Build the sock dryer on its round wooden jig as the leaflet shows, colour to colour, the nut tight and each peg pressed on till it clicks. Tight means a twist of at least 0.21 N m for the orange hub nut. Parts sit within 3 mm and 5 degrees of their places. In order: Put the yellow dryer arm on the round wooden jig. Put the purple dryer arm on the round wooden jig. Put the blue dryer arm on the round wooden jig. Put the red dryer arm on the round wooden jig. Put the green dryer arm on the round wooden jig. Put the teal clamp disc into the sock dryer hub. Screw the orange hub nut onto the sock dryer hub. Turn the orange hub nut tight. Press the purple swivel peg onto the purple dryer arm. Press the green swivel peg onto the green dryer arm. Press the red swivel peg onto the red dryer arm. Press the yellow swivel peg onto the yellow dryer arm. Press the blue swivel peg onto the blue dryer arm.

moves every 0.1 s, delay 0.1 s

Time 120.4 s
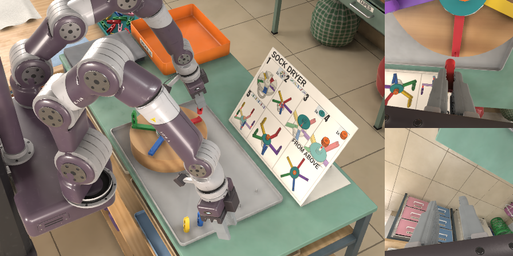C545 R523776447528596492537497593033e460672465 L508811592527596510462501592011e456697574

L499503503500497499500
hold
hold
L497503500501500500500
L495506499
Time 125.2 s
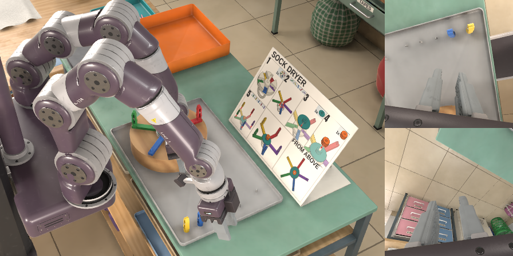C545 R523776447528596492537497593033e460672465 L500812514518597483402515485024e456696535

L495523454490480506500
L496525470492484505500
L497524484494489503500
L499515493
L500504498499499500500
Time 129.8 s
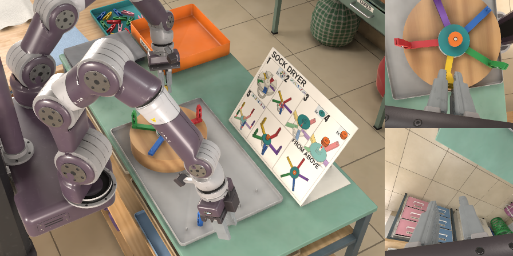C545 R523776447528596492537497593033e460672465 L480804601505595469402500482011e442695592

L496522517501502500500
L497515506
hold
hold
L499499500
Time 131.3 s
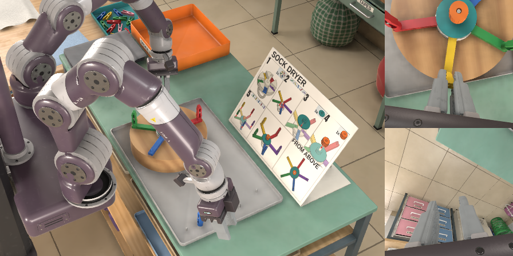C545 R523776447528596492537497593033e460672465 L478816606504595470401500486011e445705598

L499508499
L499509499
L499510499
L499508499
hold
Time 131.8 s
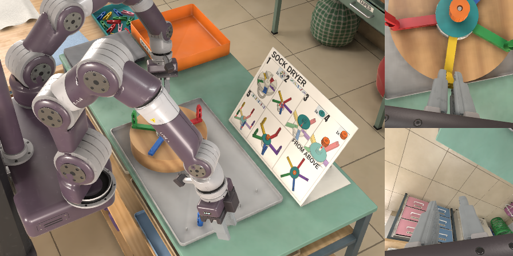C545 R523776447528596492537497593033e460672465 L478818606504595470401500486011e446707599

hold
hold
L500503500
L501500500
L501499500
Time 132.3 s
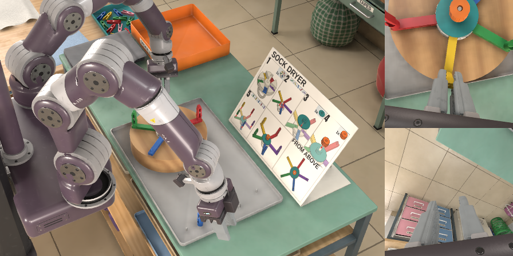C545 R523776447528596492537497593033e460672465 L479818606504595470401500486011e446707599

hold
hold
L499499500500500500519
hold
hold
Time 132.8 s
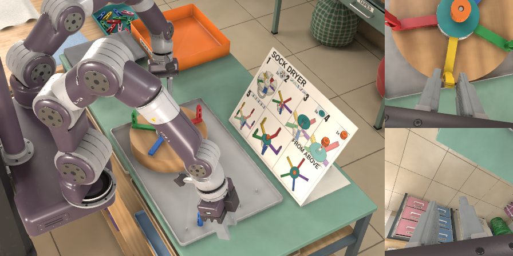C545 R523776447528596492537497593033e460672465 L479818607504595470401499486030e446707599

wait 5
L499500499
hold
hold
hold
L499488499
L500476499
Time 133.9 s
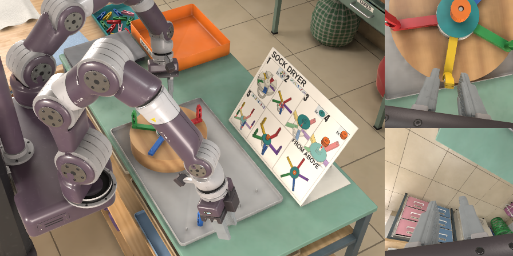C545 R523776447528596492537497593033e460672465 L479817606504595470401499486030e446707599

L501468495501499500500
L503466487500497500504
L507473472500495500500
L511483458500494500500
L513494449500495500500
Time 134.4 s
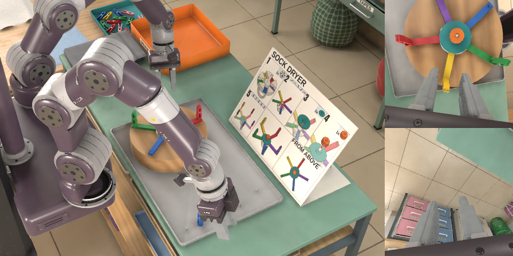C545 R523776447528596492537497593033e460672465 L481802597506596471402500481034e443695591

L514502445499495500500
L514505445499495500500
L513507444500495499500
L514507444500496499500
L514507445499496499500
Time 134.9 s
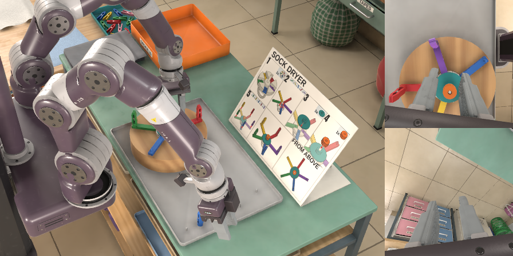C545 R523776447528596492537497593033e460672465 L490804567508596472404500471034e448691574

L514507444499495499500
Re500501500 L514507445499495499500e514505467
L514507445499495499500
L514507445499495499500
L514507444499495499500
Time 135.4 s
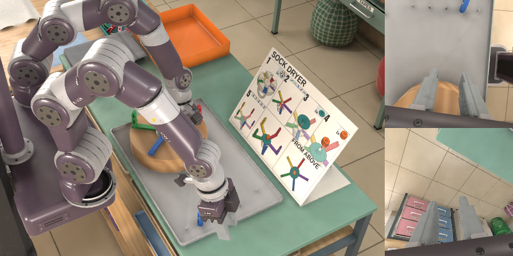C545 R523776447528596492537497593033e460672465 L498809537511596473407500463034e455694555

L515507444499495499500
L515508445499496499500
L514511449499496499500
L512517456499495499500
L510523463499496498500
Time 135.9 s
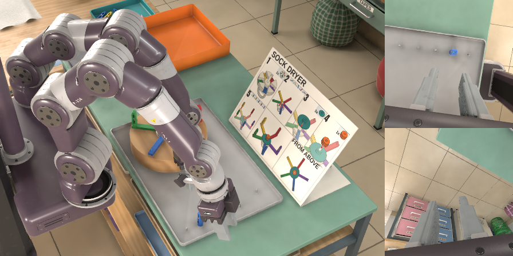C545 R523776447528596492537497593033e460672465 L506815507513596474411500455034e460702536

L506525475498497498500
L502523488499498499500
L500514496
hold
hold
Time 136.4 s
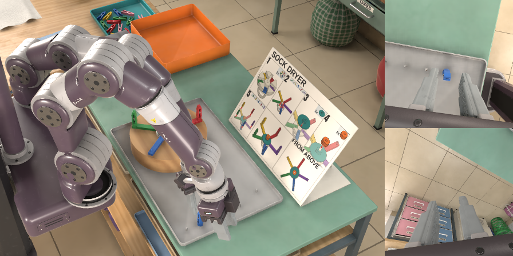C545 R523776447528596492537497593033e459672465 L508825498515595474412500452034e463713528

hold
hold
hold
L500499501
hold
hold
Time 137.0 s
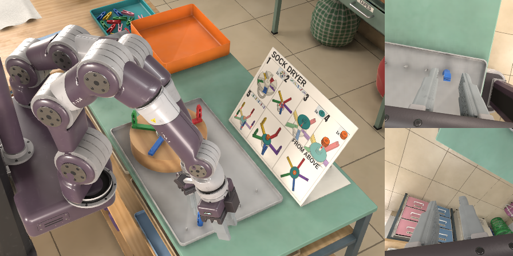C545 R523776447528596492537497593033e460672465 L508825498515595474412500452034e463713528

hold
L498507501499499500500
L497515501
L497517502
L498514501
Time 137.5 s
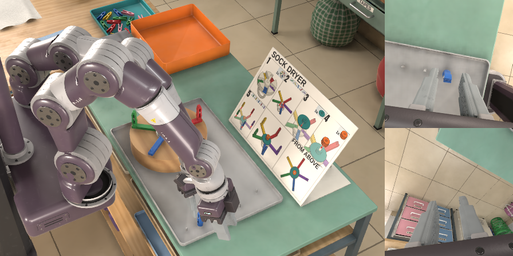C545 R523776447528596492537497593033e460672465 L508830498515595473413500451034e464716528

L499512501
L499510500
hold
L498500501
hold
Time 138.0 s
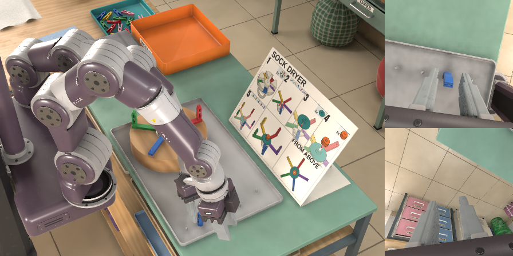C545 R523776447528596492537497593033e460672465 L508835498515595473413500451034e465722527

hold
L499499500
L499499500500500500466
hold
hold
hold
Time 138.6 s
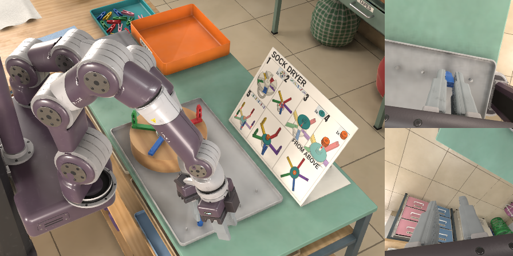C545 R523776447528596492537497593033e460672465 L508835498515595473413500451011e465722528

hold
hold
L499490500
L498480501500502500500
L494472507501507500500
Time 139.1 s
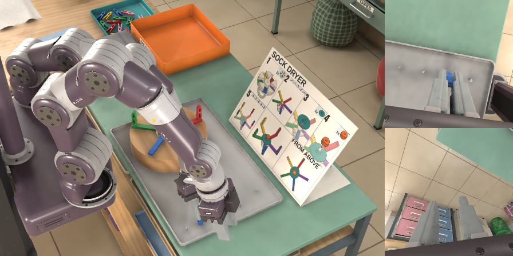C545 R523776447528596492537497593033e460672465 L508832498515595473413500451011e464720528

L489468515502512500500
L481471528502517501500
L474477540502520502500
L470482547502521502500
L468487550502521502500
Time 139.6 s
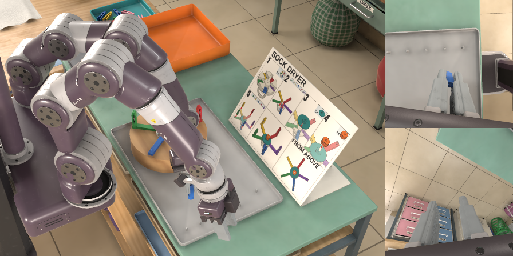C545 R523776447528596492537497593033e460672465 L500817512508596472403501478011e460705536

L467488552501521502500
L467489551500521502500
L468489550500521501500
L468489550500521501500
L468490549500520502500
